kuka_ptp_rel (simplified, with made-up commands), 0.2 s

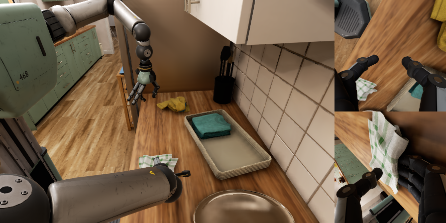R joints 73 40 -115 86 -26 30 -143, 476 -74 944, -17 73 -66, 16 -64 -75, 26, tips 0 -23 145, 23 21 146, 0 21 147, -23 21 147. L joints 112 56 -126 122 -68 1 6, 433 295 1079, -1 0 -100, 83 55 -1, 39, tips 0 29 145, 23 -103 129, 0 -28 146, -23 -100 131. Torso joints 917. Base. Camera 524 -529 1524, 0 84 -55, 100 -3 -4

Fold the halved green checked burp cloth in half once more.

R: PTP_REL {A1 0.22, A2 0.29, A3 -0.06, A4 0.03, A5 -0.14, A6 0.29, A7 -0.13}
R: GRIP(27.0)
L: GRIP(39.7)
